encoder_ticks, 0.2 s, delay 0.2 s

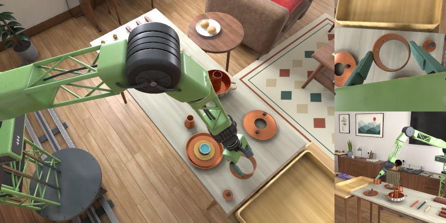R joints 11 68 89 -115 23 -34, 1033 -272 107, 44 -44 -78, -71 -70 -1, 95. Torso joints 866. Camera 676 -482 1109, 7 47 -88, 98 -21 -3
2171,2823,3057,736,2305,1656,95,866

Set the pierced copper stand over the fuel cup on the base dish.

2133,2759,3219,566,2362,1846,86,866
